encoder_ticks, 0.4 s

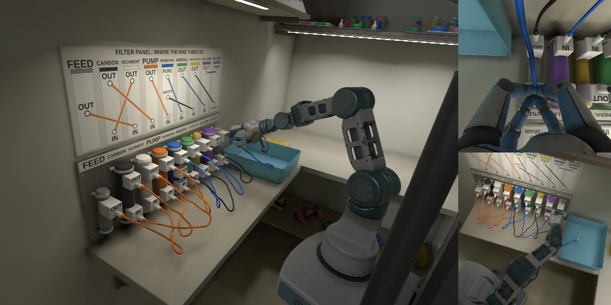R joints 79 -67 25 101 -26 -3 -63, 694 -150 1055, 84 26 -48, 10 79 60, 5, tips 0 -16 155, 14 0 156, 0 8 152, -8 0 152. Torso joints 578. Base. Camera -102 664 1472, 64 -65 -40, -68 -73 8
2952,1286,2328,3197,1757,2014,1329,5,0,-16,155,14,0,156,0,8,152,-8,0,152,578,0,0,2048

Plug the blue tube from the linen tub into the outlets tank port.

2937,1289,2357,3176,1753,1972,1329,0,0,16,132,-31,0,112,0,-28,116,29,0,116,578,0,0,2048
